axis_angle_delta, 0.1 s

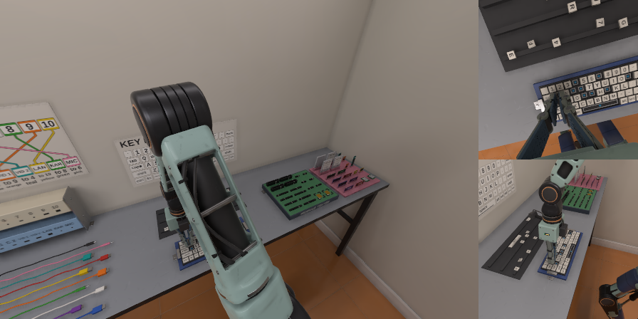R 453 11 46, -1 0 -100, -17 -99 0, 7. Camera -7 84 716, 68 -47 -56, -57 -82 0

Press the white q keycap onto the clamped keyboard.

position: 0.0 0.0 -1.2; rotation: -0.01 -1.00 0.08 0.1; gripper: 0.9
